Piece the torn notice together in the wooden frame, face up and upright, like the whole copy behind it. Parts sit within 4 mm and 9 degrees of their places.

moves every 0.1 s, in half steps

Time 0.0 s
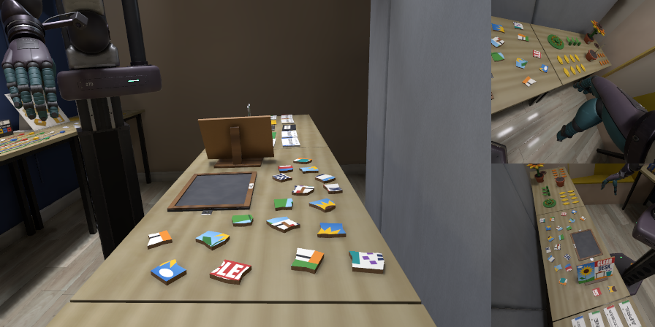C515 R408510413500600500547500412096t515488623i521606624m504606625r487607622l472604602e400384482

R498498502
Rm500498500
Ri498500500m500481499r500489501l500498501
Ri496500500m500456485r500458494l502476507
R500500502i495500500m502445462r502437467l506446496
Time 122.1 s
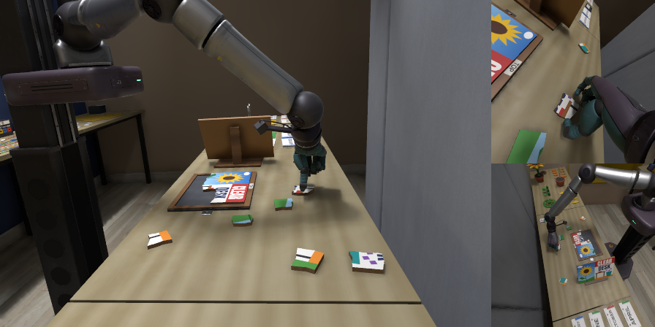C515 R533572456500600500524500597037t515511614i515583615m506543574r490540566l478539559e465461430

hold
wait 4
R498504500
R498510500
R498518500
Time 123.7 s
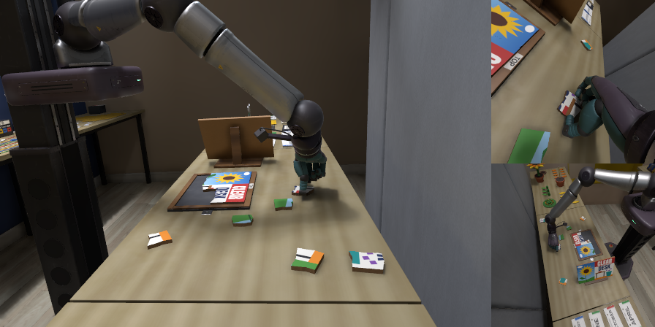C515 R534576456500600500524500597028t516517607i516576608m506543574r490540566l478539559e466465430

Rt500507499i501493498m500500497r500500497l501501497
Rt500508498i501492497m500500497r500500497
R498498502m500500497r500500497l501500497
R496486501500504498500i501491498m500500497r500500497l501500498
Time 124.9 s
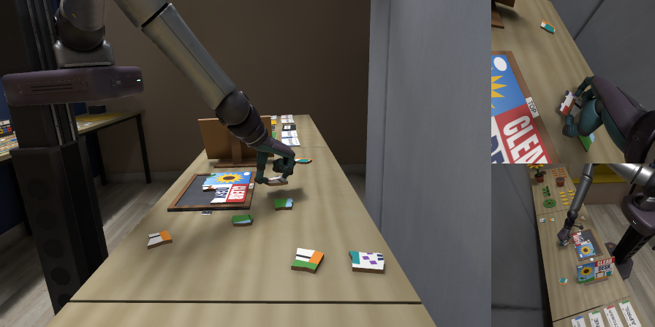C515 R514569457501600501591499542028t517517607i516576608m506544564r490541557l478541552e446448413

R405500502500616502500e398582431
R407498502500616502500e413604448
R408498500500616500500r499501499e435610467
R408498500498616500500e462614488
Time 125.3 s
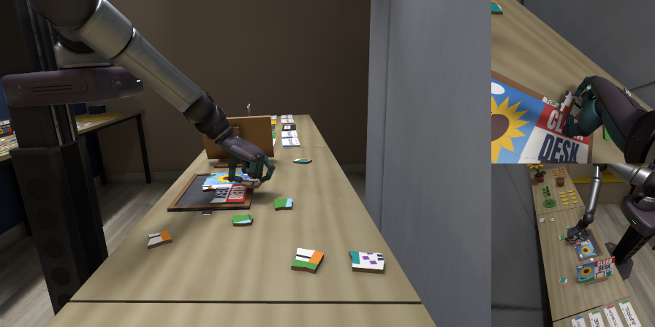C515 R498569457500600501597500475028t516517607i517576608m506545563r490542556l478542551e429464403

R410498501498618500500e483614502
R409500503498618502500e497620516
R409502503498616502500e499624524
R409502503498614502500e497622532
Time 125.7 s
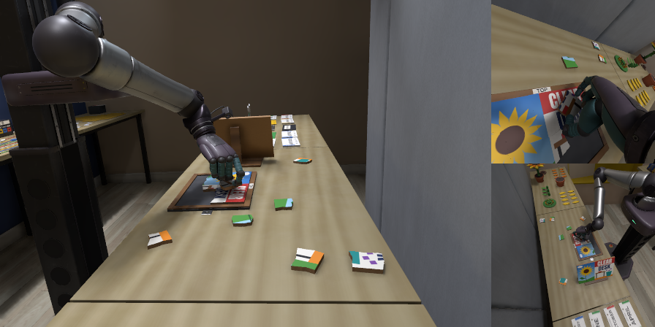C515 R483569457501600501558500419028t517517607i517576608m506545563r490542556l478542551e426483404

R413502504498608502500e501602533
R426508502498592502500e514564530
R442512502498574502500e528528522
R465514503498548502500e530506515
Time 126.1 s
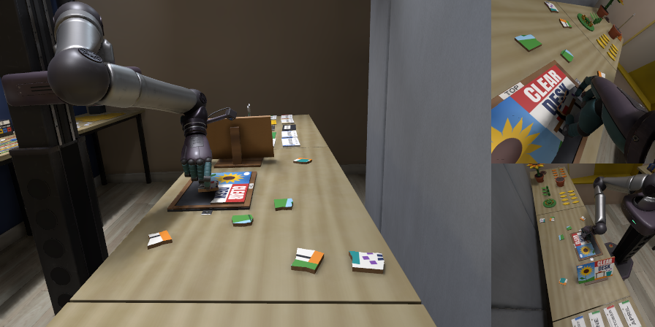C515 R471570457501600500509500400028t516517607i517576608m506545563r490542556l478542551e427496408

R482514500500528502500e525494508
R492508500e516492503
hold
hold
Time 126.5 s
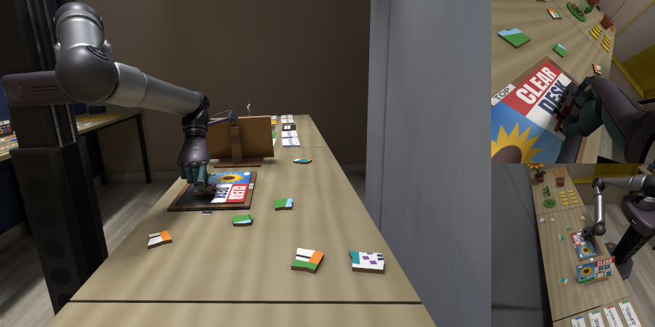C515 R469571457501600500501500400028t517517607i517576608m506545563r490542556l478542551e430495409

hold
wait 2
R496510501e507498504
R495518503e515494505
R499518506498500500500e523490507
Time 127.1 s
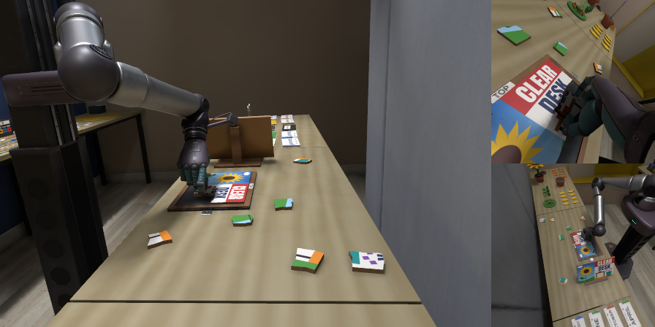C515 R469573457500600500501500400028t517517607i517576608m506545563r490542556l478542551e431495409

R502510509e527486508
R505502507e527482506
R502502502t500506499i501493498e522480503
R500500500t500502499i500497499e514486501
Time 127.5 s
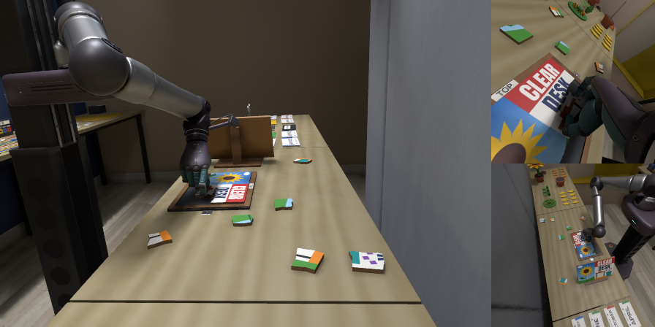C515 R469574458501600499501499400028t516517607i517576608m506545563r490542556l478542551e435492410

Rt500499500i500501500e506492499
Rt500497501i500503500
hold
Rm500499504r500498502l500499501
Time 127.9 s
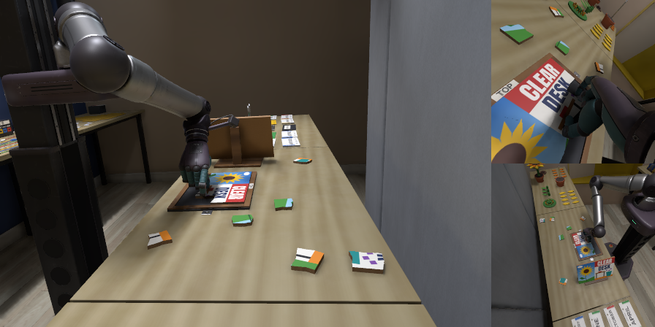C515 R469574458501600500501500400032t516515608i516579608m506545563r490542556l478542551e436491410

hold
Rt499500500r500500502l500500501
Rr500500501l501500502
Rr500500501
Rt500499500r500500501
hold
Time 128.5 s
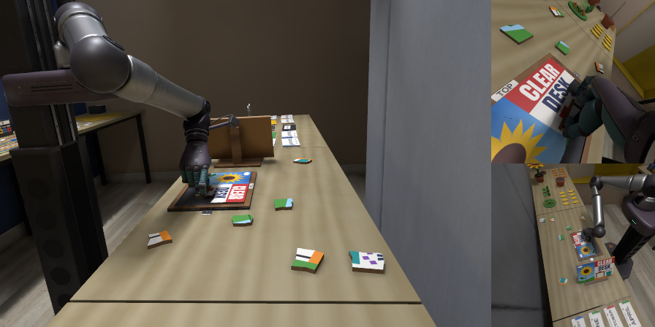C515 R469574458501600500501500400032t516514608i516579608m506544567r490541559l478541554e436491410

hold
hold
Rt500500501
R498500502
hold
R498502502
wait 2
R500488498500498500500e511478498
R503476495e525448497
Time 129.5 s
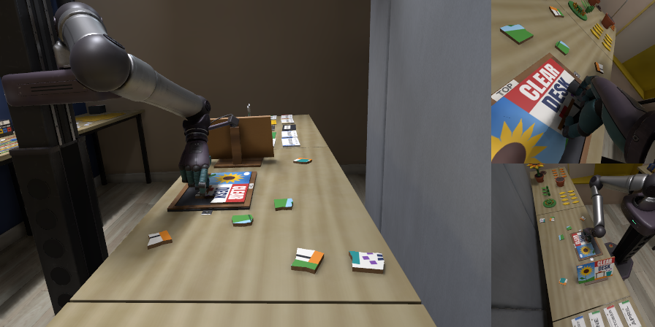C515 R470573458500600500502500400032t516515609i516579608m506544567r490541559l478541554e436491410

R503476495m500500501r500500501l500499501e548420504
Rt500500499i499500500m500500504r500499504l500500502e566404516
Rm500500506r500499504l500500502e579396532
Rm500500505r500500504l500500502e580398544
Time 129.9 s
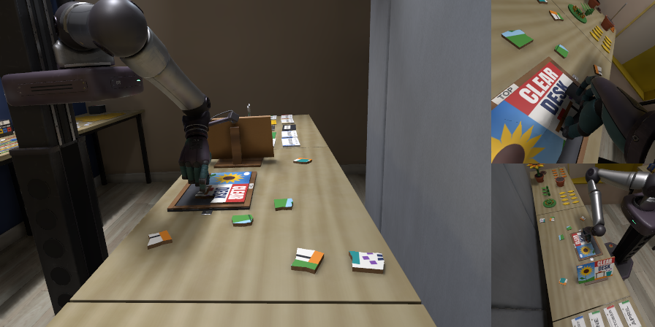C515 R470571458501600500502500400032t516515608i516579608m506543572r490540563l478541556e446476413

Rm500500503r500500502e578400554
Rm500500502r500500502l500500502e574402563
Rr500500502e570408573
Re566410580
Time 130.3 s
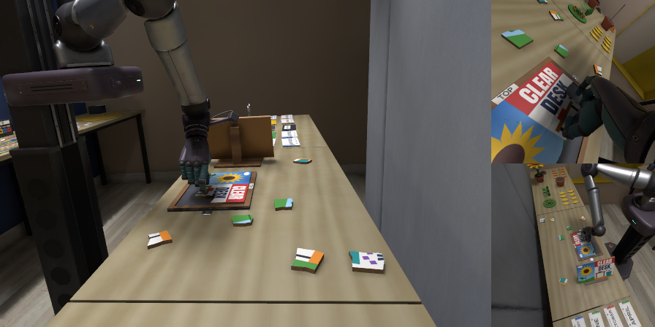C515 R470571458501600500502500400032t516515608i516579608m506543574r490540566l478540558e459459423

Re562416589
R506496491500496500500t499496506i499504506l501499501e554416592
R530490464500486500500e525420563
R560486431500474500500
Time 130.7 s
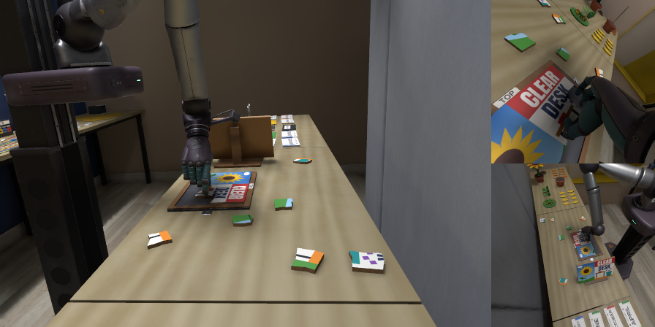C515 R473570455501600500507500400037t515511613i515583614m506543574r490540566l479540559e468445437

R583488401500462502500l500499501
R597492386500456502500
R602496379500452500500
R605496377500452500500
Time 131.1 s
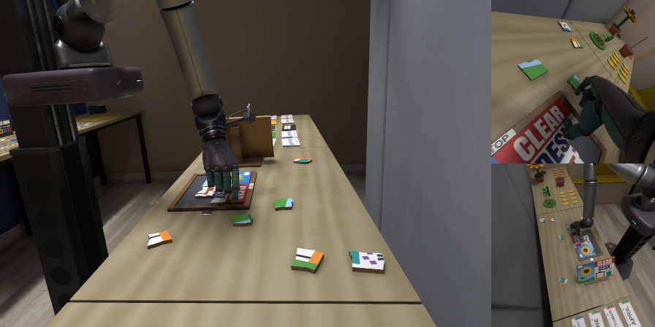C515 R489570436500600500531500405038t515511614i515583614m506543574r490540566l478539560e463436434

R603496375500452500500
R605496377498450500500e472498467
R605498377498450498500
R605498377500452498500
